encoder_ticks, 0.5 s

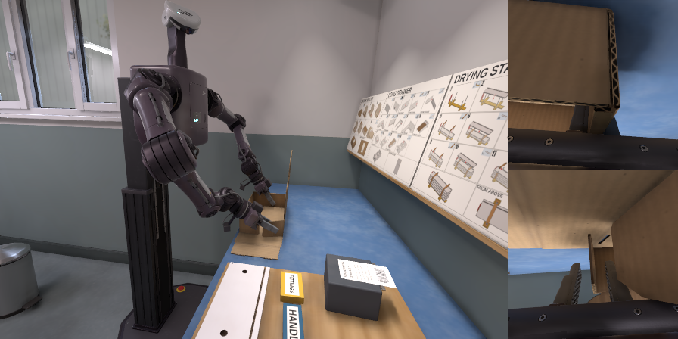R joints 51 45 -122 110 47 -43 60, 439 -81 45, 79 29 -54, -33 94 1, 31. L joints 38 67 -92 119 -1 -52 91, 410 223 26, 58 0 -81, 0 100 0, 9. Torso joints 777. Base. Camera 497 -876 437, -16 96 -22, 98 17 3
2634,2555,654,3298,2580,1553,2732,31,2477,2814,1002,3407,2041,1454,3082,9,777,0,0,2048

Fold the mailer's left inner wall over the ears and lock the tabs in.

2624,2526,656,3290,2606,1539,2699,34,2476,2810,995,3401,2065,1456,3070,0,776,0,0,2048
